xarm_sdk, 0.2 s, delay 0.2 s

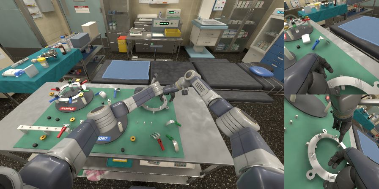R 654 -136 57, 0 0 -100, 26 97 0, 38, tips 14 21 124, 23 74 125, 7 73 125, -10 40 66, -21 39 59. L 699 38 56, 45 -12 -88, -27 -96 0, 23, tips 15 -20 124, 15 -73 125, 6 -44 75, -10 -40 66, -22 -39 60. Base. Camera 118 4 606, 73 4 -68, 6 -100 0
right.set_servo_cartesian([654.2, -136.2, 56.6, -180.0, 0.0, 164.9])
right.set_gripper_position(332)
right.move_thumb(14.4, 20.8, 124.1)
right.move_index(23.4, 73.6, 125.5)
right.move_middle(6.7, 73.2, 125.0)
right.move_ring(-9.6, 40.1, 65.7)
right.move_little(-21.5, 39.3, 59.5)
left.set_servo_cartesian([698.6, 38.4, 55.8, -179.8, -28.0, -15.5])
left.set_gripper_position(204)
left.move_thumb(15.1, -20.1, 124.0)
left.move_index(15.4, -72.8, 124.9)
left.move_middle(6.1, -43.5, 74.5)
left.move_ring(-9.9, -40.3, 66.4)
left.move_little(-21.6, -39.3, 60.1)
base.move(0.0, 0.0, 0.0)

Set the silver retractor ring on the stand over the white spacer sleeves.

right.set_servo_cartesian([654.9, -135.1, 36.7, -179.9, 0.0, 164.8])
right.set_gripper_position(234)
right.move_thumb(15.4, 28.3, 124.1)
right.move_index(23.4, 65.6, 125.5)
right.move_middle(6.7, 65.7, 125.0)
right.move_ring(-9.6, 40.0, 65.6)
right.move_little(-20.9, 39.3, 58.8)
left.set_servo_cartesian([698.6, 38.4, 37.5, -180.2, -28.5, -14.8])
left.set_gripper_position(132)
left.move_thumb(15.1, -28.1, 124.0)
left.move_index(15.4, -66.3, 124.9)
left.move_middle(5.7, -43.7, 74.1)
left.move_ring(-9.9, -40.3, 66.5)
left.move_little(-21.3, -39.5, 59.5)
base.move(0.0, 0.1, 0.0)
